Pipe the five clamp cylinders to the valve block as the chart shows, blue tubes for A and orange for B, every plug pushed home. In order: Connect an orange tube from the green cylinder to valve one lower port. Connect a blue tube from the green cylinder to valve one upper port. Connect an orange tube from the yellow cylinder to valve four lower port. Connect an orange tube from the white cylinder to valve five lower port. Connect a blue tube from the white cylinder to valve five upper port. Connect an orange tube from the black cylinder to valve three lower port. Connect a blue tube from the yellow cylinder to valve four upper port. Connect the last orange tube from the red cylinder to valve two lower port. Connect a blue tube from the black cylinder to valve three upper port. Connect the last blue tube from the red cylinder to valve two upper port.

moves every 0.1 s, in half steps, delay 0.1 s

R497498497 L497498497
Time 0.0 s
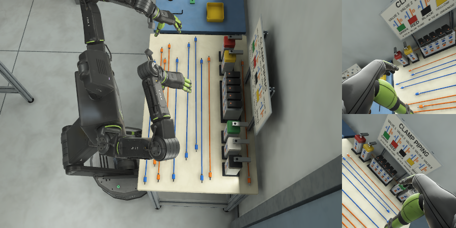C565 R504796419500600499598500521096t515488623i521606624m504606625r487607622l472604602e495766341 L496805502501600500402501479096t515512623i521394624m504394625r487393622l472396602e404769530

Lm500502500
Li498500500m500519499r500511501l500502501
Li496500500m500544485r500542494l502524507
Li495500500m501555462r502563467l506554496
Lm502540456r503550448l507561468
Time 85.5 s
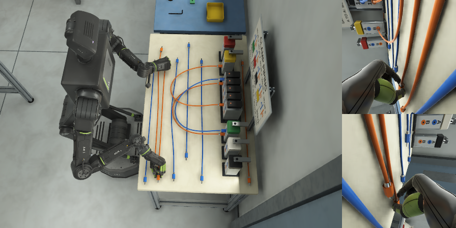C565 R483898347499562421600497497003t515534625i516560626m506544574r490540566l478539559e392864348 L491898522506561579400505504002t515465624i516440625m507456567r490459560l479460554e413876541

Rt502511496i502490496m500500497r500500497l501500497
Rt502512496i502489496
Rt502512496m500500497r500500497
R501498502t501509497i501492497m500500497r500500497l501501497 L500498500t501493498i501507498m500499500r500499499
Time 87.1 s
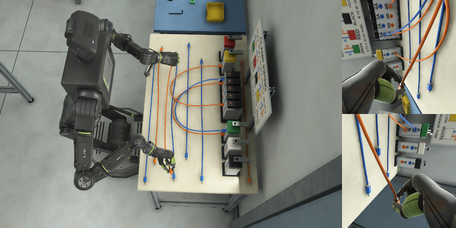C565 R500872348529561426593500536002t516536624i516559625m507545563r490542557l478541551e402849332 L507872512534561572410499544001t515464624i516441625m507455563r490457556l478458551e427874541

R553468515499464498500t502522491i504478491r500501499 L548470448499538498500t502480492i503519492
R554470517499464498500t503524490i505475489 L550472444500538500500t503478491i504521491
R554472520502464499500 L551474443500536500500t503476490i505524490
R555474521502462499500 L552476437499536498500
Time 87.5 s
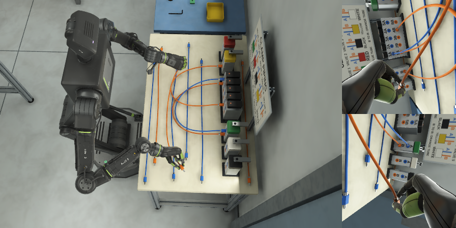C565 R513865351547560435580501560001t515536624i516559625m507545562r490543556l478542551e407839326 L519865499553560560425499567000t515464624i516441625m507455563r490457556l478458551e438871541

R555480524500462500500 L551480430497536500500
R556482528499464498500 L551484425497536500500
R557484533500464497500 L554486422500536500500
R557486533502464499500 L553486420500536500500
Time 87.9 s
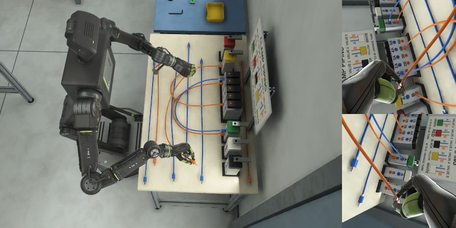C565 R528861358565560453559501581001t515536624i516559625m507545562r490543556l478542550e418833324 L533861480568560542448499586000t515464624i516441625m507456563r490457556l478458551e452867535

R554488533502464499500 L548488417499536498500
R550490536499466498500 L542492414499536498500
R542494540499466498500 L537496411499536498500
R535498544502466499500e543512516 L530500409497534500500
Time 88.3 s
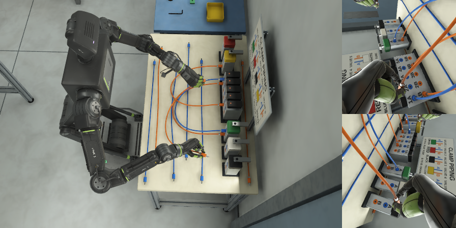C565 R538859365574559468539501592001t515536624i516559625m507545562r490543556l478542550e426832325 L542859463576559525470499595000t515464624i516441625m507456563r490457556l478458551e461863530

R531500542502466499500 L524502405497534500500
R529504543499468498500t502521491i504479491 L526504407499534498500
R531510539499472498500t502523490i504477490 L526512417499530498500e537470463
R531522534500476500500t502521492i504479491 L528524431498524501500e532470470
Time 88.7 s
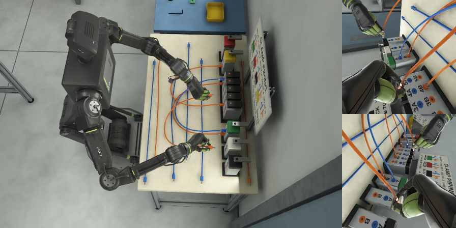C565 R547861375580559489513500599001t515536624i518559625m507545562r490543556l478542550e437836330 L550861439581559504496499600000t515464624i516441625m507456563r490457556l478458551e471857520

R532540522500484500500t501513496i501486495 L529542457498516501500
R532560512499492498500t502510497i498488496 L530558480499508498500
R528568505t504510497i496488496 L530566495
R525564502i499489496 L528564499
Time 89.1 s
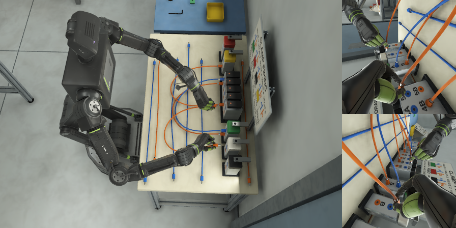C565 R554873378581559496505500600002t515535624i517559626m507545562r490543556l478542550e443843338 L557872433581559497504499600000t515464624i516441625m507456563r490457556l478458551e473855515

R518550500500500500500 L520550502
R511530501 L513532502
R504512502t501512496 L504512502t502480492i504521491
Lt501487496i503513495m500499499r500499499
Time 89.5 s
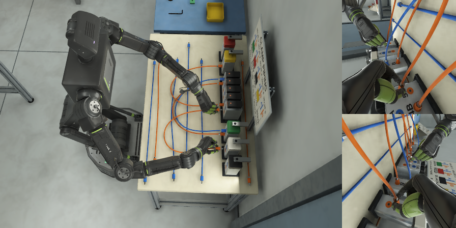C565 R558881378581559497504500600002t516535624i516559625m507545562r490543556l478542550e446847342 L561880432581559497504500600001t515464624i516441625m507456563r490457556l478458551e473855513

Lt500490497i502511496
L497498503
Li501510496
hold
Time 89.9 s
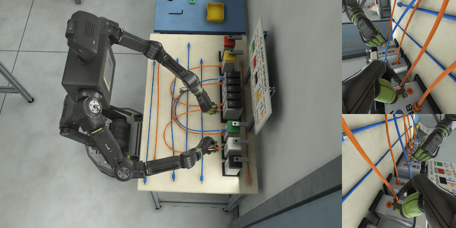C565 R557881378581559496504500600002t516535624i516559625m507545562r490543556l478542550e446847342 L560880432581559497504500600002t514465625i516441625m507455562r490456555l478458550e473856513

hold
hold
R497494503
hold
hold
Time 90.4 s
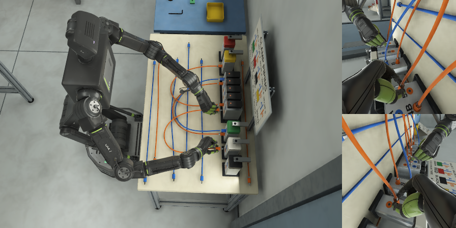C565 R557881378581559496504500600002t516535624i516559625m507545562r490543556l478542550e446847342 L560880432581559497504500600002t514465624i516441625m507455562r490456555l478458550e473856513

hold
hold
R501504502500498503500 L500504503500500503500
R504510502500496506500 L503510503501498507500
R507518502501494510500 L507518502501494510500
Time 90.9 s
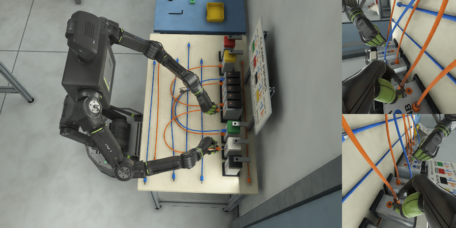C565 R558882378580560498503500600002t516535624i516559625m507545562r490543556l478542550e447847343 L561881433579561498503499600002t514465624i516441625m507455562r490456555l478458550e474855513

R508524501500494513500 L510524502500494513500
R507520502499494511500t500512496 L508522503499494511500t502489496
R504512502498496507500 L505514503499496508500
R503504503
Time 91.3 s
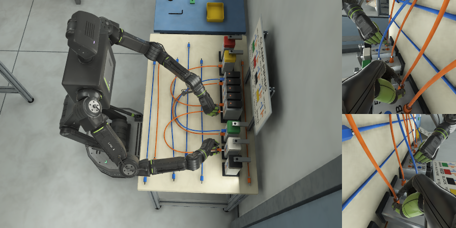C565 R560887378575566501499500600002t516535624i516559625m507545562r490543556l478542550e451847346 L563886433575567501499499600002t514465624i516441625m507455562r490456555l478458550e475854510

R498500501
hold
L498498501
hold
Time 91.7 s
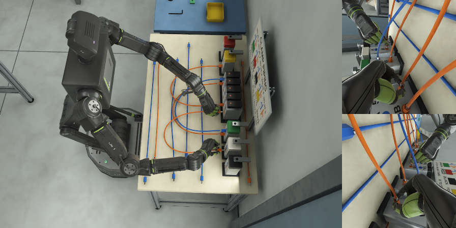C565 R560887378575566501499500600002t516535624i516559625m507545562r490543556l478542550e452847347 L563887433574567501499499600002t515465624i516441625m507455562r490456555l478458550e475854509

hold
hold
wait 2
R498496504500502500500 L500498503500500497500
R500496503500504500500 L503498503
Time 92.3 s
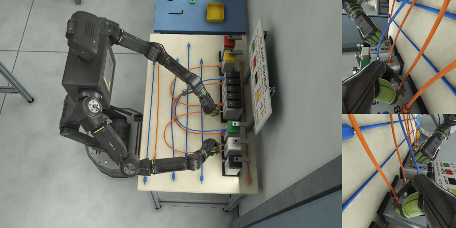C565 R560887378575566501499500600002t516535624i516559625m507545562r490543556l478542550e452847347 L563887433574567501499499600002t515465624i516441625m507455562r490456555l478458550e475854509

R504496502 L507500502
R507498502 L510498502
R505498503 L507498502
hold
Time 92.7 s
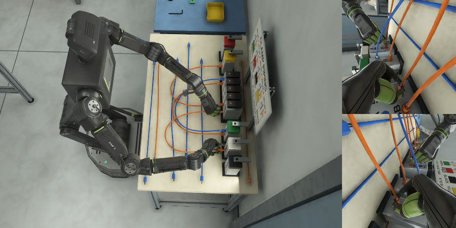C565 R561888378575566500500500600002t516535624i516559625m507545562r490543556l478542550e453847348 L565887433575567501499499600002t515465624i516441625m507455562r490456555l478458550e476853508

R500494503 Lt502486496i502512496m499500501
Lt502484495i502515495
L500496503t503481493i503517493
Rt500511497i502488496 Lt502480493i503519493
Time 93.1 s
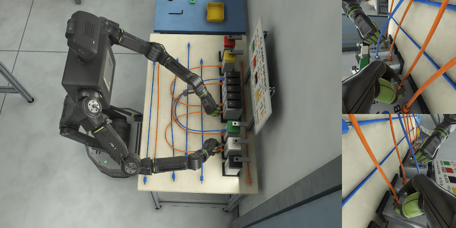C565 R562887378575566500500500600002t516535624i516559625m507545562r490543556l478542550e454847348 L565887433575567501499499600001t515464624i516441625m506455563r490456555l478458550e476853508

R501498502t500514496i503485495 L503496503t503472488i505527488
R506498500t500515495 L508496503t503473488i504526488
R511496501 L514496504t504470486i506529486
R514496501t500519493i502482493 L518498506499500498500t504469485i505530484
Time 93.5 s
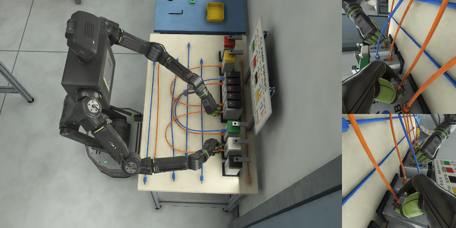C565 R562887378575567500500500600002t516535624i517558625m507545562r490543556l478542550e454847349 L566887433575567501499499600001t515463624i517441625m506455563r490456555l478458550e476852508

R517498501t501522491i503479490 L519500507
R517500501t502525490i504476489 L519496510
R517496498t502528488i505473487 L523496512
R518496500t502531485i506471485 L526498512
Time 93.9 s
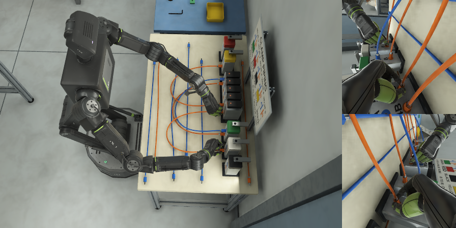C565 R564887378574567500500500600001t517536624i516558625m507545562r490543556l478542550e457846351 L567887433574567500500500600000t517463624i517441625m506455563r490456555l478458550e477851506

R520498499t501532484i506469484 L525500513
hold
Rt501531485
hold
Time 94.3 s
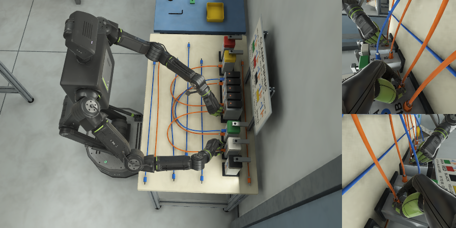C565 R565887378574567500500500600000t516536624i516558625m507545562r490543556l478542550e459846352 L568887433574567500500500600000t517463624i517441625m506455563r490456555l478458550e478849506

hold
R506498500 L512498511
R501498502 L505498506
R497498503 L498498504
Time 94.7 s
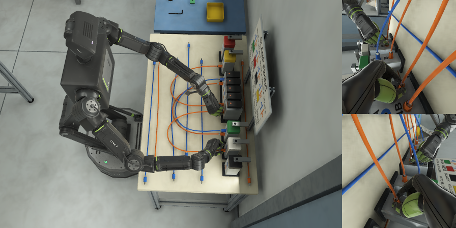C565 R565887378575567500500500600000t516536624i516558625m507545562r490543556l478542550e458846352 L568887433575567500500500600000t517463624i517441625m506455563r490456555l478458550e478850506

R494498502 L494498502
R494498502500500500500 L493498501
R494496502 L493496501
L493496501t503475489i504524490m500500499
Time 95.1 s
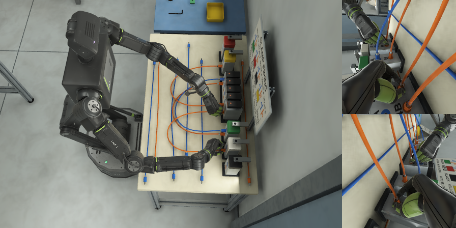C565 R565887378575567500500500600001t516536624i516558625m507545562r490543556l478542550e457846351 L568887433575566501499500600000t516463624i516441625m506455563r490456555l478458550e477851507

Rt502528487i505471486 Lt502483493i502516494
Rt501521492i504479491r500501499 Li503517494
Rt499514495i502485494m500500499 Lt503479492i504521492
R494496502t500512496i502487495 Lt503483494i503517494
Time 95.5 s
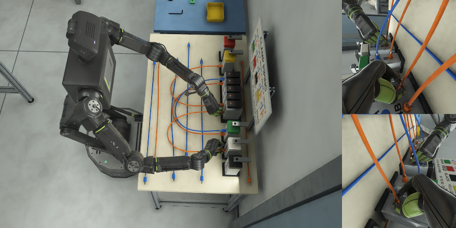C565 R565887378575567500500500600001t515536624i516559625m507545562r490543555l478542550e456846350 L568887433575566501499500600001t515464624i517441625m506455562r490456555l478458550e477851507

R494496502t500505499i501495499m500500501r500499500 L493496501t501494498i500506498
R491496502t501500500i501501500m500500501 L490498501t500501500i499499500
Rt501498500i500503500 L490496501t500503500i498496500
R491496502t501496499i500505499 L490496501t501504500i499495500
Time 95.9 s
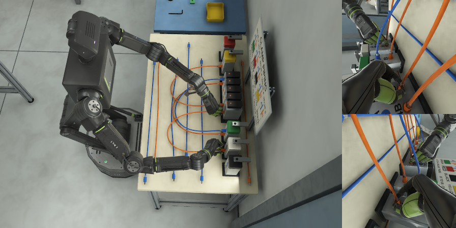C565 R564887378575567500500500600004t515534625i516560626m507545563r490542556l478542550e456847350 L567887433575566501499500600004t515466624i516439626m506455562r490456555l478458550e477852507

R493488504t500492499i499508499m500498503r500499502l501498502 L491488502t501508500i499493500m500501505r500502504l500502503
R491478502t500493500i499505500m500499504r500498506l500498505 L490480503t500507500i499496500m500503506l500501503
R481462503500502500500t500496501m500499509r500499505l500499504 L481464508500498500500t500504500m500501505r500502506l500501504
R471450503500506500500m500499507l500499506e475480461 L469452516500494500500i500501500m500502505r500501503
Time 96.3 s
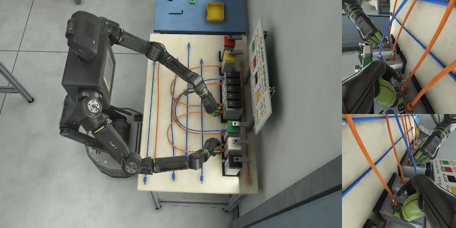C565 R562883378574567499501500600014t515526624i515567625m507544568r490541560l478540554e453846347 L564883433575566501499499600014t515473624i515433626m506457567r490459560l478459554e476852510

R461442504499514498500m500498504r500501504 L462444535500486500500i500501500l501502504
R456440504500522497500t500501500m499500502l501500504 L457442555502480499500m500501504r500500502
R454442505502528499500m499501502 L456446572502474499500l501501503
R454446508502530499500r500500502 L457448579500470497500r500500502
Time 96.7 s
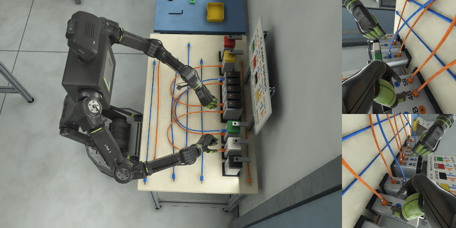C565 R553871378574566487517501599013t515527625i515567625m506543573r490541564l479539559e445839336 L556871444575566512485499599013t515473624i515433626m506458572r490459563l479461558e472856519

R457456508502532499500 L461458586500468497500m500499501r500500502l500500502
R460470508500532500500r500499501 L463470589500466500500m500499501r500500502
R466482506500534500500r500499501 L468484595500464500500m500499501
R467494505500536497500m500500501 L472496600502464499500m500499501r500501501
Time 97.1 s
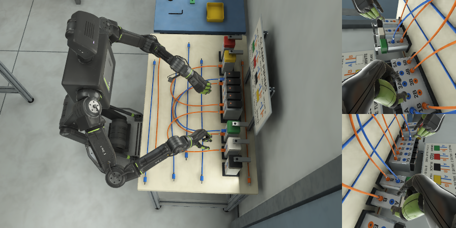C565 R544865378569565469540501592013t515527625i515567625m506543573r490541566l479539560e439839332 L548864464570565530461500592013t515473624i515433626m506458573r490459565l478461559e465860529

R469502503500538497500 L474504602502464499500m500499501
R470504502499538498500 L474506602502464499500m500499501
R473504502499538498500 L475506603502464499500m500499501
R471504503499538498500 L476506605502464499500
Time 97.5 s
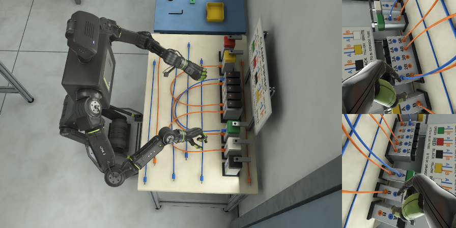C565 R539866378560564453561500579013t515527625i515567625m506543574r490540566l479539560e437845335 L543865484562564545441500581013t515473624i515433626m506457573r490460566l478461560e459863535

R471504503499538498500 L476506602502464499500
R472504501499536498500 L476506602503464497500
R472506501499536498500 L475506603503464497500
R472506501499538498500 L475506603502464499500
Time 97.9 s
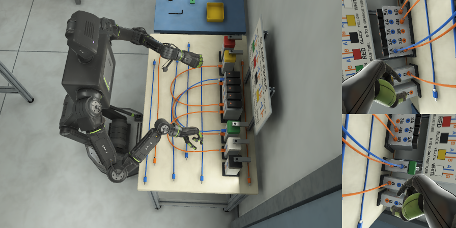C565 R532867377546564438581499559013t515527625i515567625m506543574r490540566l479539560e437853341 L538867507549563561422501562014t515473624i515433626m506456574r490460566l478461560e450864544

R473504502497538497500 L475504603502464499500
R472504501497538500500 L476504602502466499500
R472506501497536500500 L476506602500466497500
R473508499499536498500 L477506599500464497500
